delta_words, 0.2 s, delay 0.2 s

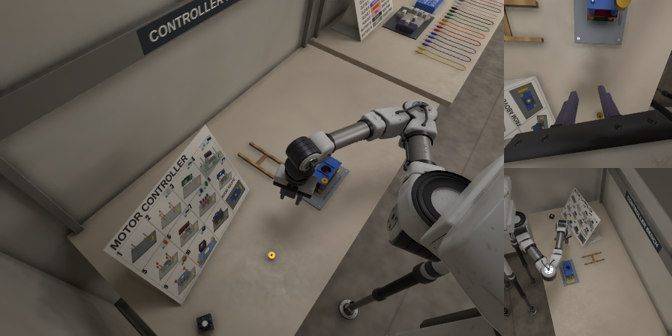R 135 778 422, 0 100 0, 91 0 -40, 38. Base. Camera 900, 2 83 56, 100 -2 0

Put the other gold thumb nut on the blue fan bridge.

R left 39 down 10 near 38 ccw 18 B500500500
